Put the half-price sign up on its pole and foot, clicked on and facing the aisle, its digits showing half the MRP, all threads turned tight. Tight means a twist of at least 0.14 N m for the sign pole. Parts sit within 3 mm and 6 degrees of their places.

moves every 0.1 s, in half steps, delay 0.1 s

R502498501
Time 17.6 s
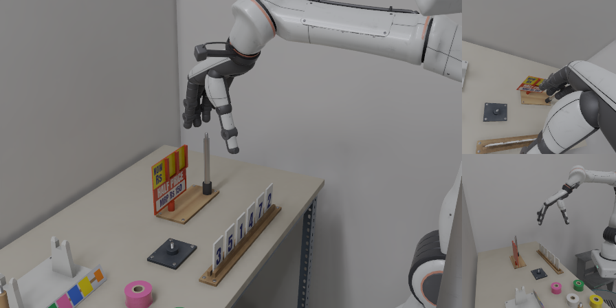C525 R489611521500600500445500584136t521485675i530648677m506649678r482650673l460647646e604563453

hold
Ri501500500m501500500r500485502l500497502
R503500499i503500500m502500500r501441491l502469509
Rm503500500r502417458l509424494
Ri502501500r503434425l510416453
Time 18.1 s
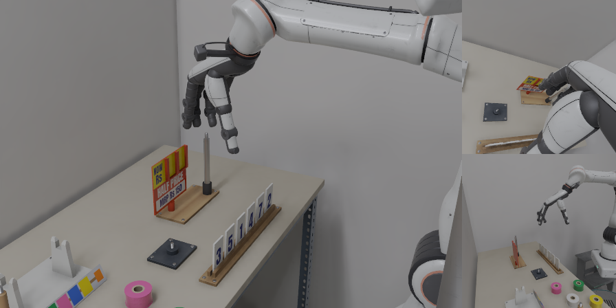C525 R489611520500600500445500584136t521485675i532648677m507649678r483603669l462623654e604563453

Rr501474440l505452435
Rr501495474l502489452
Rr501500497l500501485
Rr501500497l501500497
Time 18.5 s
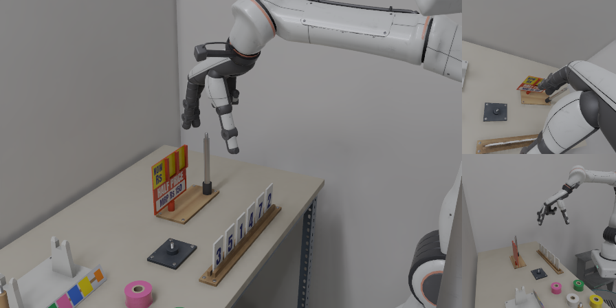C525 R489611520500600500445500584136t521484675i533648677m509649678r485557600l469555589e604563453

R502494501r501500497l501500497
R502480501r500500497l500501496e500482500
R502462501r500500497l500500498e500464500
R502450501l500500499e500456500
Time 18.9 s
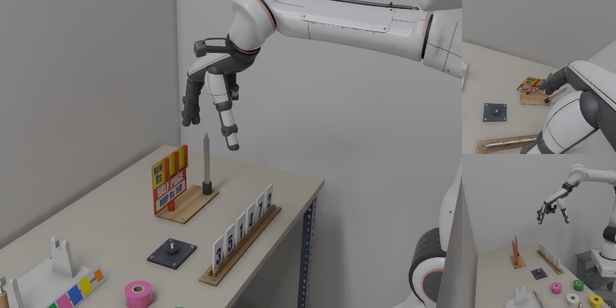C525 R489608521500600500445500584136t521484675i533648677m509649678r486557596l470555585e604562453

R503450499r500500498e500458500
R503452499e500458500
R502460501e500460500
R502472501e501460498
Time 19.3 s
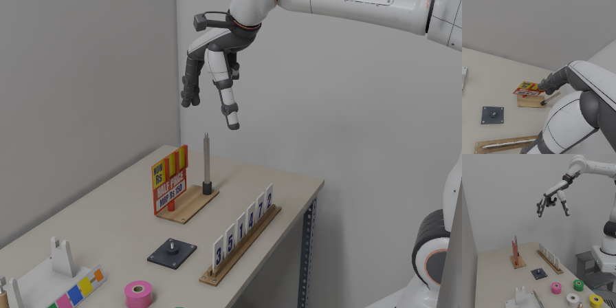C525 R489598520500600500445500584136t521484675i533648677m509649678r486557594l470555585e604553453

R502488501e503476499
hold
hold
hold
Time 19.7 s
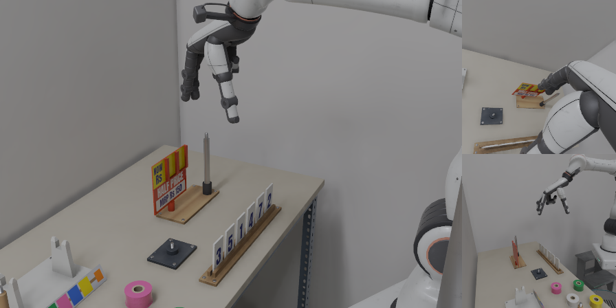C525 R489595521500600500445500584136t521484675i533648677m509649678r486557594l470555585e604547453

hold
B500501501
B501507511
R503498499 B503519528
B505531544
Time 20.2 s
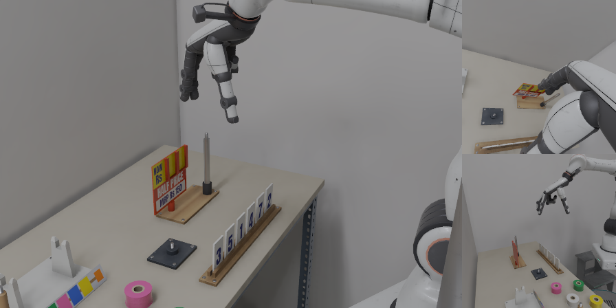C525 R487595519499600500444500583136t521484675i533648677m509649678r486557594l470555585e603547453

B505538553
B505539555
R501498498 B505532547
B503521532
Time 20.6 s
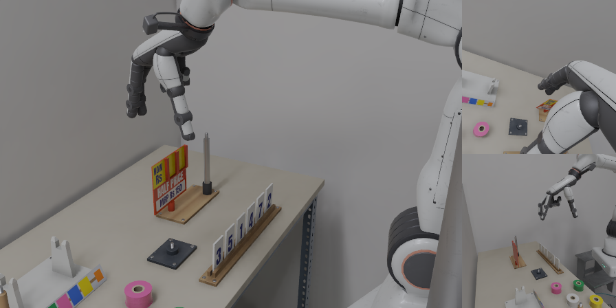C525 R463595493500600500432500574136t521484675i533648677m509649678r486557594l470555585e588547445

B501509514
hold
hold
hold
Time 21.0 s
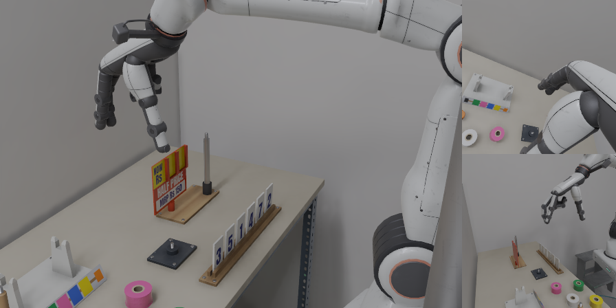C525 R456595483500600501428500570136t521484675i533648677m509649678r486557594l470555585e583547442

hold
R507506525500498500500t500503501i500497501m500497500
R514514553500496500500t500508502i500491501m500492500
R519522578500496500500t500512501i500488500m500488500
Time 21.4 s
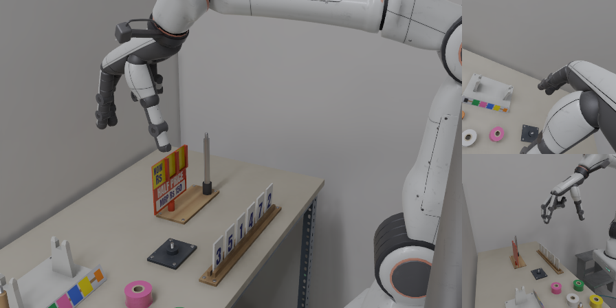C525 R456596484500600500428500569136t521485675i533647678m509648678r486557594l470555585e583547442

R520524592500494500500t500512500i501491499m500488500
R523528601501494501500t500510499i501491499m500488500
R523528601501494501500t500510500i500488500m500488500
R524530599501494501500t500513500i500487500m500488500
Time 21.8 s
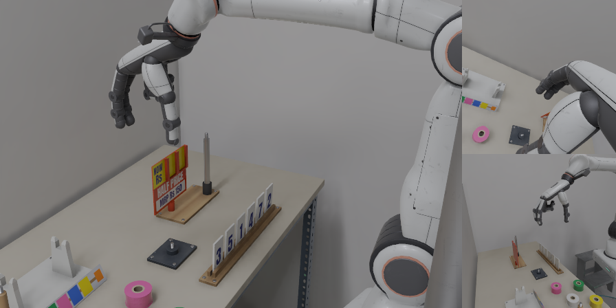C525 R460601503500600500425500566111t522500677i534632678m509633678r486557594l470555585e581547441

R524528599501494501500t500513500i500487500m500488500
R523528598501494501500t500511500i500488500m500488500
R521528596501494501500t500510500i500488500m500488500
R523530598501494501500t500510500i500488500m500488500
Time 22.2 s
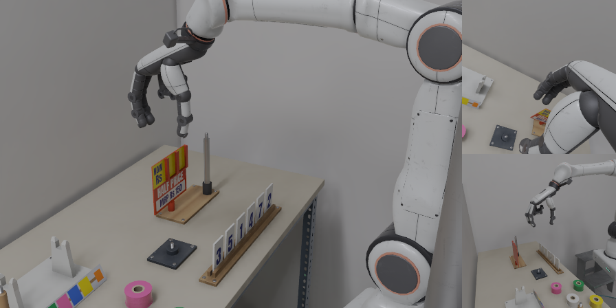C525 R465608525500600499421500561079t522516677i534614678m509616678r486557594l470555585e574547444

R523528598503496500500t500509500i500488500m500488500
R523528598503496500500t500509500i500488500m500488500
R523528598501494501500t500510500i500495500m500489500
R523528598501494501500t500510500i500495500m500495500
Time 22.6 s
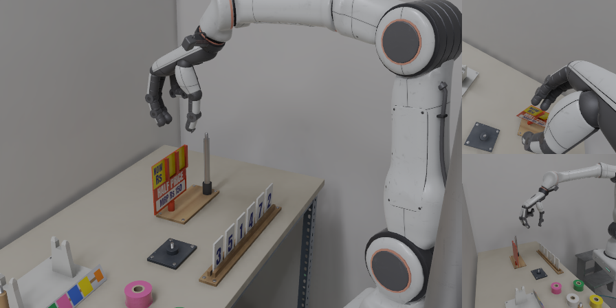C525 R469614547500600499418501558051t522528677i534598678m509600678r486557594l470555585e566548453

R523528595501494501500t500499500i500499500m500499500
R523528595503494500500t500509498i499492499m500494498r500501498l501501498
R521528596503494500500t500502500i500498500m500498500r500501500l501501500
R521528596501494501500t500504500r500500501
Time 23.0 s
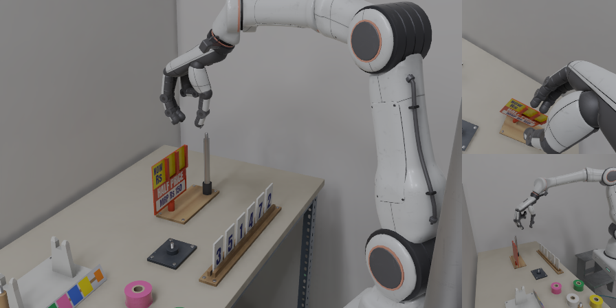C525 R474621569500600499415501553037t522535676i534593678m509594678r486557593l470555584e559551468

R523528595501494501500t500503500i500499500m500499500r500500501
R523528598501494501500t501519496i499491498m500491497r500500496l500500497
R523528595501494501500t500501500i500501500m500500499r500500499l500499500
R522530592501494501500m500504501r500500501
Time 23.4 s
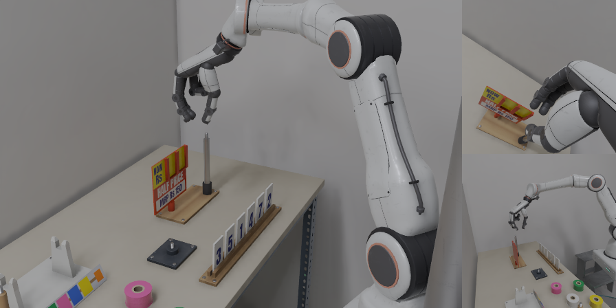C525 R479627590500600499413501548023t522545675i533588677m509589677r486557593l470556584e554560486

R519530584501496501500t499491502l500500502
R512534556503498500500
R507534525
R502518504
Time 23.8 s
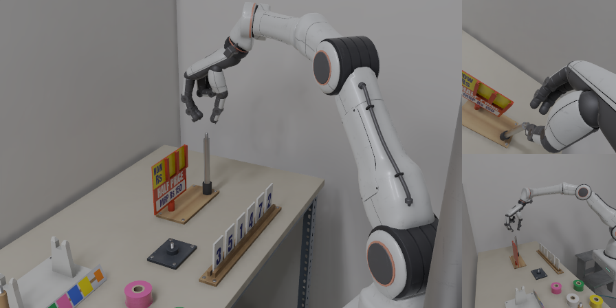C525 R483635608501600499411501545031t521540676i534592678m509593678r486557594l470555585e551572502

hold
R500498497501500501500
hold
hold
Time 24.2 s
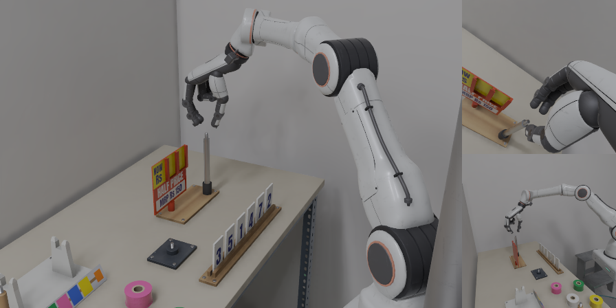C525 R483638609500600500411500545031t521540676i534593678m509593678r486557594l470555585e551572503

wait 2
R501496496
hold
R501496496
hold
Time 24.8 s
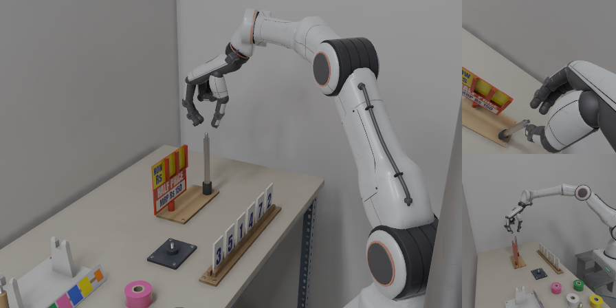C525 R483638609500600500411500545031t521540676i534593678m509593678r486557594l470555585e551572502

hold
R501520499t500503500i500498500m500498500
R500542500500498500500i500499500m500499500
R500552500t501508498i500497499m500497499r500500497l500500497
R501550499t500501500i500501500m501500500r499500500l501500500
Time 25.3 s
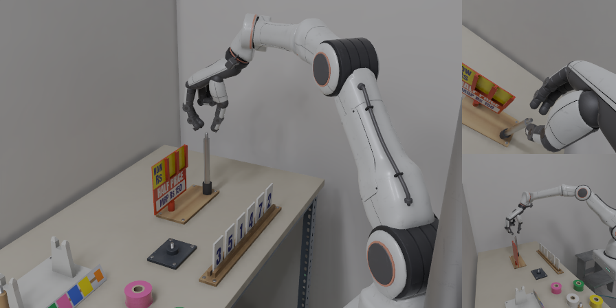C525 R483642609500600500410500545028t521542676i534591678m509591678r486557594l470555585e551572503

R503552497t500505499i500498500m500498500r500500499l501500499
R503554497t500509498i499495499m500495499r500500496l501501497
R501552499t500498501i500500501m500499501r500500501l500500501
R500550497t500498501i500501500m500499500r500500502l500500502
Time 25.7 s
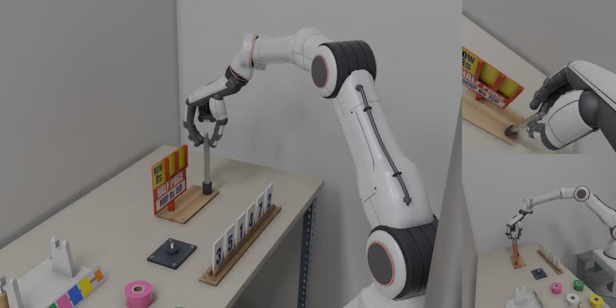C525 R483654609500600499410500544018t522549675i533588677m509589677r486557591l470556582e551574504

R500548497t499493502i501502501m500502501r500500503
R501538499l500500501
R501520499
Rt500499500
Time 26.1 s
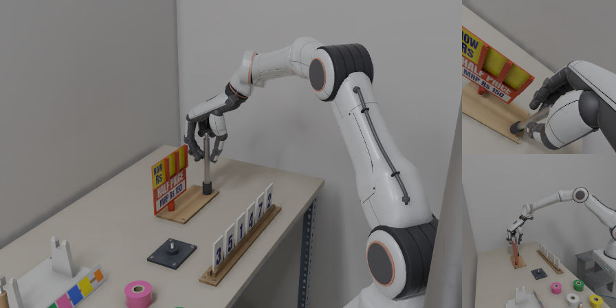C525 R483665609500600499410500544024t521544677i534590678m509589678r486557594l470556584e550576506

hold
R501498499t500504500i500496500m500497500
Rt500505500i500494500m500495500
Rt500505500i500494500m500495500
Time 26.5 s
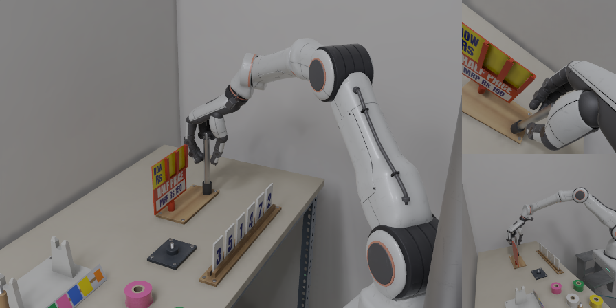C525 R483666609500600500410500544023t521544677i534589678m509589678r486557594l469556585e550576506

Rt500505500i500494500m500495500
Rt500505500i500494500m500495500
Rt500505500i500494500m500495500
Rt500500499m500499500
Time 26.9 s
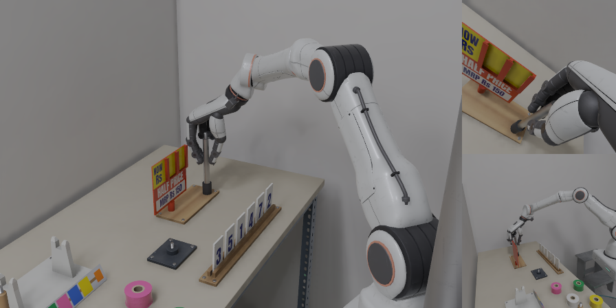C525 R483666609500600500410500544010t521550677i534581679m509582678r486557594l469556585e550576506

Rt501507497i499497498m500497498r500500499l501500499
Rt501515495i498495497m499494497r500500496l501500496
Rt502517495i498494497m499493497
R500494497r500500496l501501496
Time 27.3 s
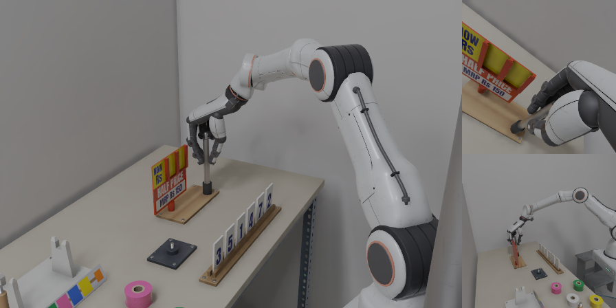C525 R483666609500600500410500544007t521551676i534579678m509580678r486557592l470556583e550576506

R500482497i498492498m500493497r500500496l501501496
R500468497r500500496
R501460499i498492497r500501496l500501497
R503462497t501516495m500492496r500501496l500501497
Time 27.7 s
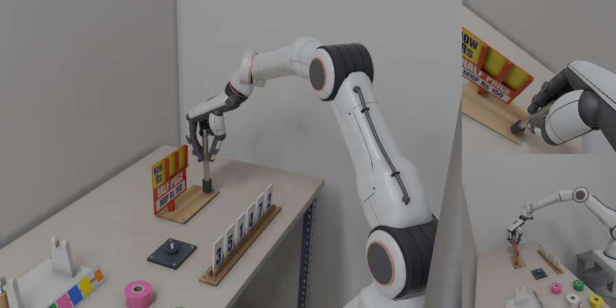C525 R483663609500600500410500544006t521553676i534579678m509580678r486557587l470557578e550575505

R501476499i498492497r499501496l500501497
Rr499501496l500501497
hold
Rr500502498l500501498
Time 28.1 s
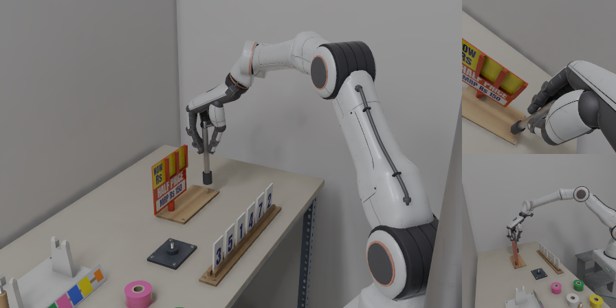C525 R483658609500600500410500544006t521553676i534579678m509580678r486558582l470558574e551574504

R504494496501498499500
R516486485500486500500
R529476470501472501500r499502499
R522476448500458500500
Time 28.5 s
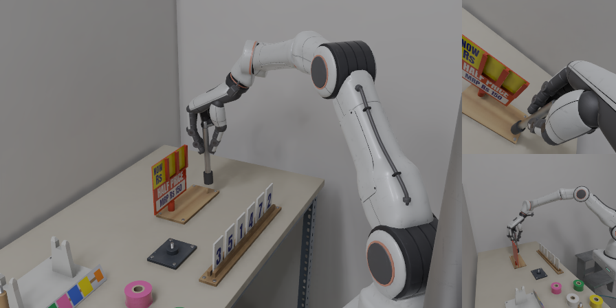C525 R484657608500600500408500540006t521553676i534579678m509580678r486560580l469559572e551574504

R505482425499446499500
R486490413497442500500
R479492406497440500500
R473494407496440499500
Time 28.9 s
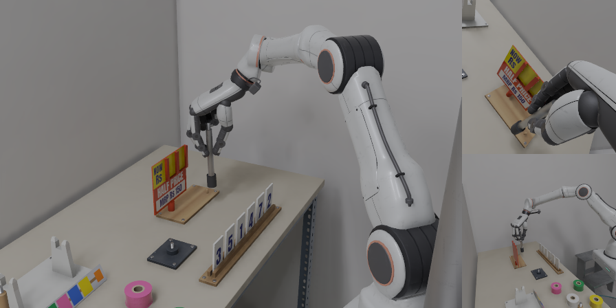C525 R486653594500600501400500504006t521553676i534579678m509580678r485561579l469559572e553570501

R470496404496440499500
R469498403496440499500
R467498404496442499500
R465498404496442499500
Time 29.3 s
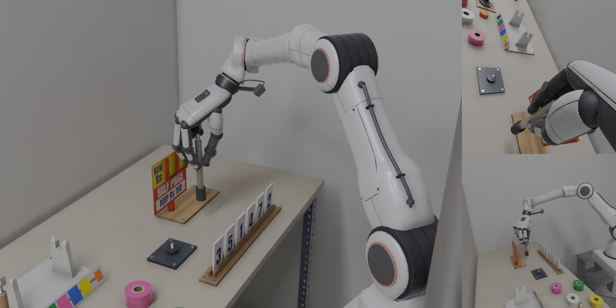C525 R479653573500600502409501459006t521553676i534579678m509580678r485561579l469559572e549569498

R464498402496440499500
R467498404496440499500
R467500404496442499500
R466502406497444497500
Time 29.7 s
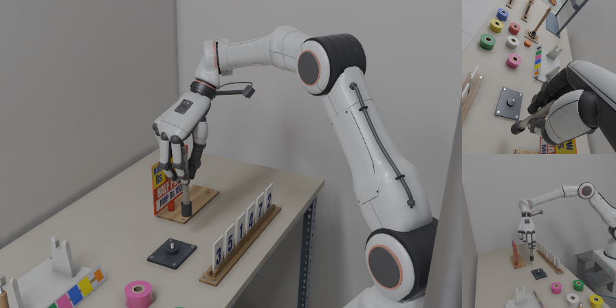C525 R472653553500600502436501423006t521553676i534579678m509580678r485561579l469559572e542569494

R469504414497448497500
R478514440496462499500
R491524471496482499500
R498518490
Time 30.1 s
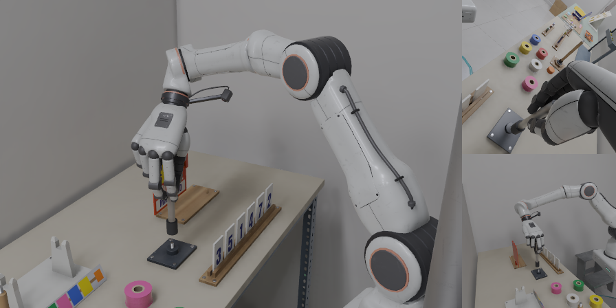C525 R465655536500600502468501405006t521553676i534579678m509580678r485561579l469559572e535570490

R501504496
hold
hold
hold
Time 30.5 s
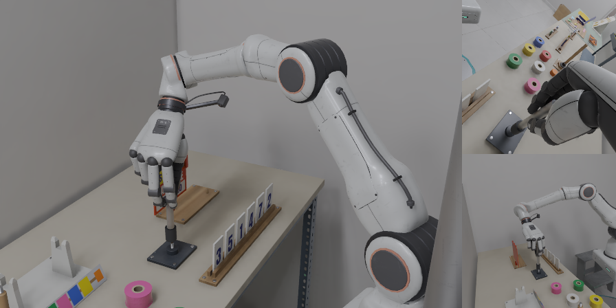C525 R465657534500600500470500405006t521553676i534579678m509580678r485561579l469559572e534571490

hold
R503498500
R503500500
hold
R503498500
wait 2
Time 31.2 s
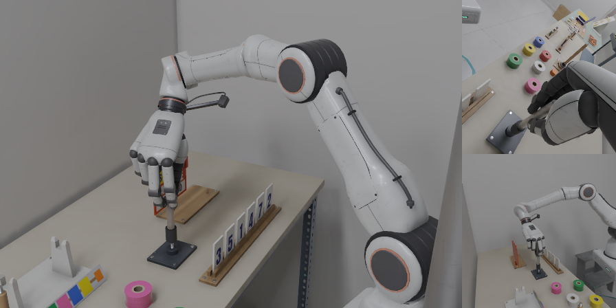C525 R465657535500600500470500405006t521553676i534579678m509580678r485561579l469559572e534571491

R504504498
R504508498
R504506498
hold
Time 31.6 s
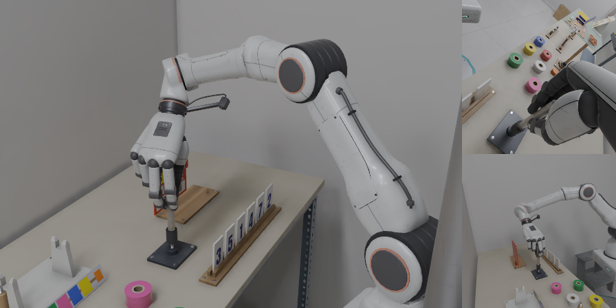C525 R465659535500600500470500405006t521553676i534579678m509580678r485561579l469559572e534571491

R501498499
hold
Rt500515495
R501498499
R501500499
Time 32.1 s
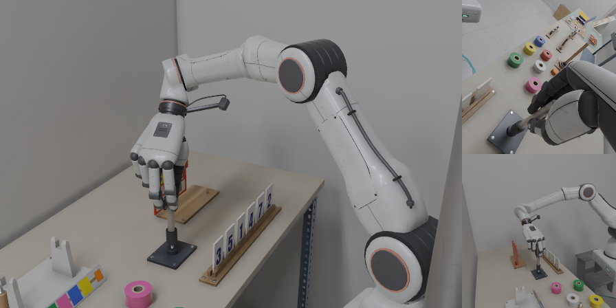C525 R465659534500600500470500405006t521553676i534579678m509580678r485561579l469559572e534571491

R501502499
R501504499
R501506499
R501506499
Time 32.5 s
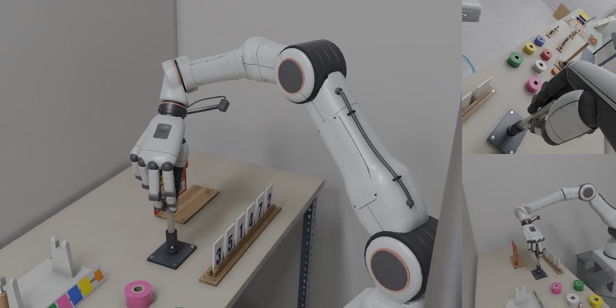C525 R465660534500600500470500405006t521553676i534579678m509580678r485561579l469559572e534571491

hold
hold
hold
R503502503
R503506505500506500500
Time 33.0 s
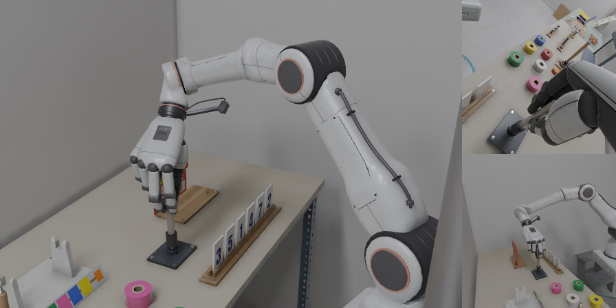C525 R465661534500600500470500405006t521553676i534579678m509580678r485561579l469559572e534571491

R504504504500540500500
R504500498501576501500
R505500497501596501500
R505500497501600501500
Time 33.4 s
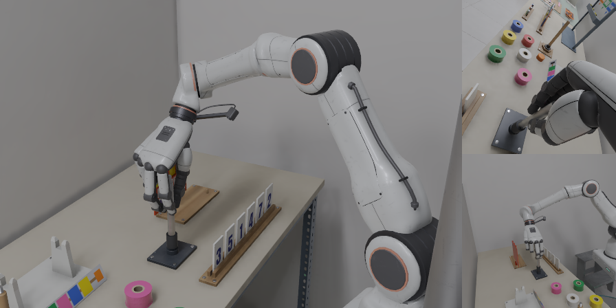C525 R465662535501600500436500423006t520552676i534578678m509580678r485561579l469559572e539566488

R504500496503602503500
R505500494504598501500
R505500494504586501500
R502500494503570503500
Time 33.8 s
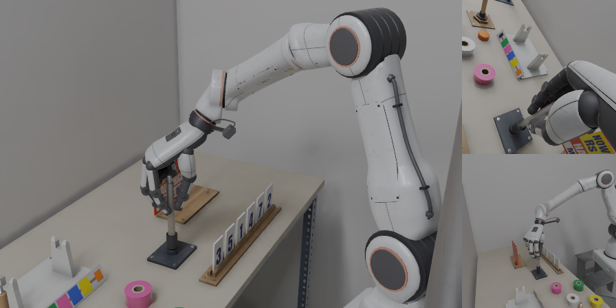C525 R465662534501600499401501487006t519553676i534578678m509581678r485561579l469559572e552554472

R502500494503564503500
R502500494503554500500
R504500496503542500500t504515496m499490496
R504500496503532500500
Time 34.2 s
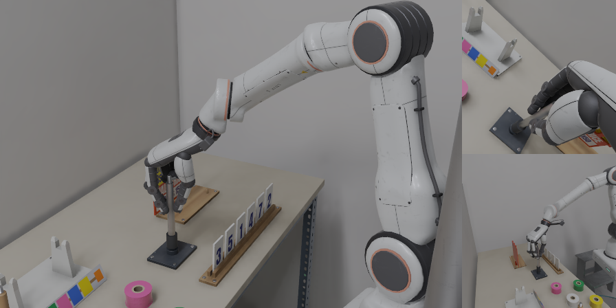C525 R465662534500600499405500531006t519553676i534578678m509581678r485561579l469559572e559550461

R504500496501530499500
R502500494501530499500
R502500494501530499500
R502502494501530499500
